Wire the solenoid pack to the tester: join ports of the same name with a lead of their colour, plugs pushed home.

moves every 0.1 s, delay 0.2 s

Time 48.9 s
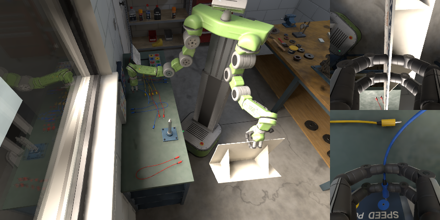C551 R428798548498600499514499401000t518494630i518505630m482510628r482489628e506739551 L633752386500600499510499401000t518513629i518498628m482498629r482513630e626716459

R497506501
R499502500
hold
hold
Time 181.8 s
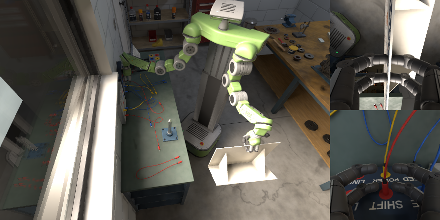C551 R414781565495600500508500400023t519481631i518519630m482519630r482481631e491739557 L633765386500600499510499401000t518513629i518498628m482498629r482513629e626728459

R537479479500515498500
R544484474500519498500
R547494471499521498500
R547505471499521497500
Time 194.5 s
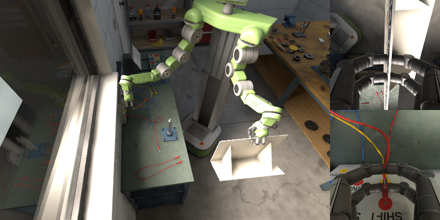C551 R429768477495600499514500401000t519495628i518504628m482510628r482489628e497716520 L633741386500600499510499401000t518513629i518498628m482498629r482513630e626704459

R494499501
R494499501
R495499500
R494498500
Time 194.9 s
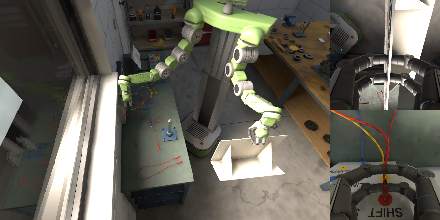C551 R426768477495600499514500401000t519495628i518504628m482510628r482489628e495714519 L634741386500600499510499401000t518513629i518498628m482498629r482513630e626704459

R493498500
R493498501
R492498500
R491498500
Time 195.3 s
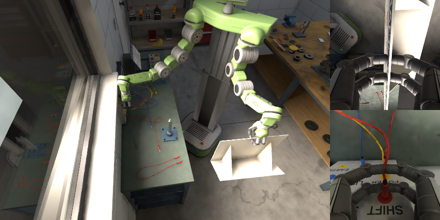C551 R425768477495600499514500401000t519495627i518504628m482510628r482489628e493713518 L634741386500600499510499401000t518513629i518498628m482498629r482513630e626704459

R490498500
hold
hold
hold
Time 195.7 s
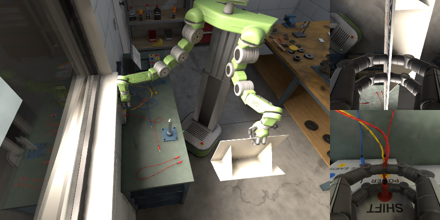C551 R424768477495600499514500401000t519495627i518504628m482510628r482489628e492711518 L634741386500600499510499401000t518513629i518498628m482498629r482513630e626704459

R493498501
R498498501
R502498502
R503499502
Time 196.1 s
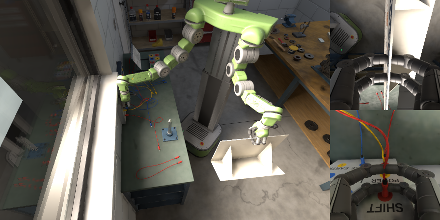C551 R424768477494600499514500401000t519495627i518504628m482510628r482489628e492712518 L634741386500600499510499401000t518513629i518498628m482498629r482513630e626704459

L500498502
hold
hold
Rr500529477
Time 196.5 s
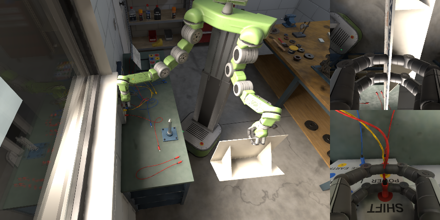C551 R424768477494600499514500401000t519495627i518504628m482510628r482489628e493713518 L633741386500600499510499401000t518513629i518498628m482498629r482513630e626704459

Rt499515490i500475480m500474481r500526481
Rt500503497i500491492m500487492r500513492
Rt500490502i500509501m500504501r500497501
Rt500487503i500515502m500509502r500492502
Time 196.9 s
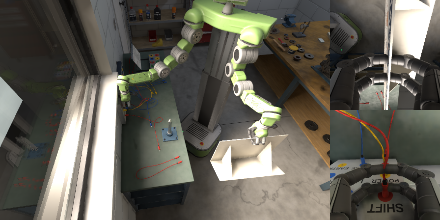C551 R424768477494600499514500401000t518494628i518504629m482510629r482489629e493713518 L633741386500600499510499401000t518513629i518498628m482498629r482513630e626704459

Rt500487503i500517503m500510502r500491502
Rt500494502i500510502r500492502
Rt500499500i500503501m500502501r500497501
hold
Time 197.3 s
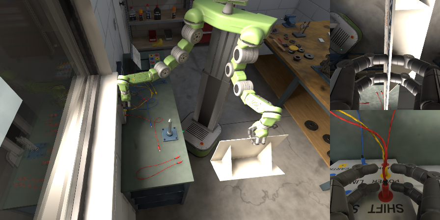C551 R425768477494600499514500401024t519480631i518520631m482520631r482481631e494713518 L633741386500600499510499401000t518513629i518498628m482498629r482513630e626704459

Ri500499500m500499500r500501500
hold
R501497501
R502495501
R506490500499498502500
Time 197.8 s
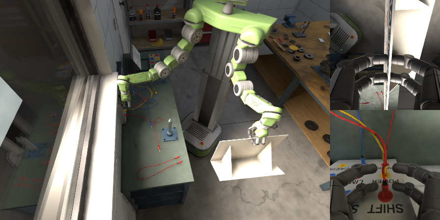C551 R425768477494600499514500401023t519481631i518520631m482520631r482480631e494713518 L633741386500600499510499401000t518513629i518498628m482498629r482513630e626704459

R511484499499496504500
R520480495499492507500
R528477490498487509500
R539480484497481509500
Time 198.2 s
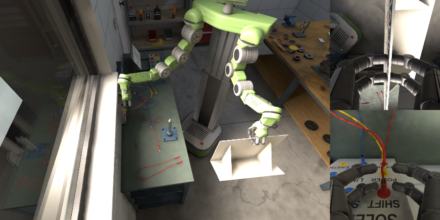C551 R427763476490600498518500402023t519481631i518519631m482520631r482480631e499716519 L633741386500600499510499401000t518513629i518498628m482498629r482513630e626704459

R546485479497476507500
R547496477499473503500
R545508477502473498500
R539522479504476494500
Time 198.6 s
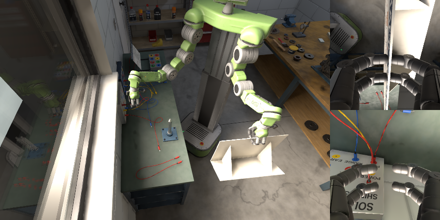C551 R446756467481597489550500413023t519481631i518519631m482520631r482480631e512723521 L634741386500600499510499401000t518513629i518498628m482498629r482513630e626704459

R532533483506480492500
R523538488507486491500
R517538491508490492500
R511531495506493494500
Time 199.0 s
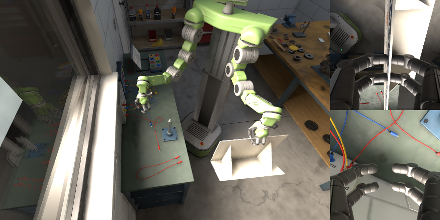C551 R459766460491599492571500430023t519481631i518519631m482520631r482480631e515724519 L633741386500600499510499401000t518513629i518498628m482498629r482513630e626704459

R508521498504496495500
R504511500502498497500
hold
hold
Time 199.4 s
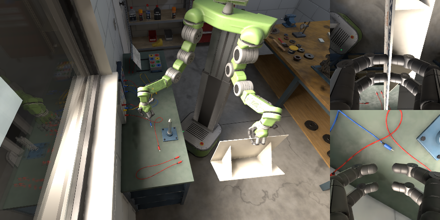C551 R463777458500600500577500436023t519481631i518519631m482520631r482480631e514723515 L633741386500600499510499401000t518513629i518498628m482498629r482513630e626704459

R500499501
hold
B504503500
B512512500
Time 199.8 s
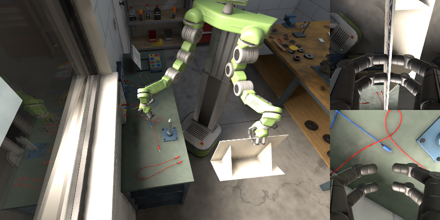C551 R463778458501600500577500436023t519481631i518519631m482520631r482480631e514724515 L634741386500600499510499401000t518513629i518498628m482498629r482513630e626704459

B523525499
B532535499
B537540499
B536538500
